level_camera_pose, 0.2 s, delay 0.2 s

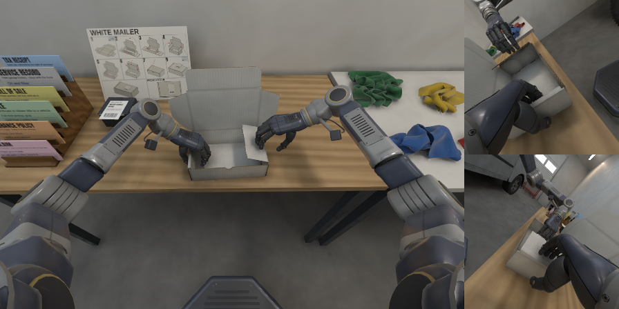R 126 504 431, -31 95 -2, -95 -31 -6, 52, tips 15 12 124, 21 77 125, 4 82 125, -12 82 121, -27 84 109. L -128 576 418, 4 99 -12, -100 3 -4, 30, tips 14 -23 125, 21 -68 125, 4 -69 125, -13 -69 121, -28 -71 109. Base. Head 0 52. Camera 1376, 0 79 62, 100 0 0
R531626358469595498405469494052t500500500i500500500m500500500r500500500l500500500 L468644354504599488400503496030t500500500i500500500m500500500r500500500l500500500 B500500500 E500500

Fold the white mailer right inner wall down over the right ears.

R527629357474596498404474494019t500517498i500492500m500491499r500494500l500494500 L468644354504599488400503496027t501496499i500501500m500500499
